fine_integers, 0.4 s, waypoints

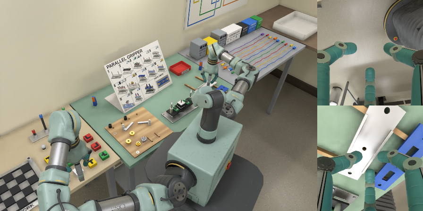R 299 -711 63, 0 0 -100, -99 15 0, 29, tips 0 -23 147, 20 11 146, -20 11 146. L 353 320 299, 0 0 -100, 0 -100 0, 50, tips 0 33 147, 29 -16 147, -29 -17 146. Base. Camera -174 647 1130, 39 -63 -67, -84 -55 3
29922,-71118,6350,-20518,23769,9,2939,0,-2310,14662,1950,1100,14642,-1964,1117,14631,35324,32009,29864,-31399,-12,29,5013,0,3319,14682,2858,-1634,14663,-2867,-1651,14615,0,0,0

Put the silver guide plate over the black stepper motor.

29922,-71118,6350,-20524,23768,-7,3993,0,-3160,14662,2700,1600,14642,-2714,1567,14631,35313,32072,29851,-31408,-5,18,5054,0,3340,14688,2892,-1644,14672,-2873,-1659,14598,-2,-12,-2
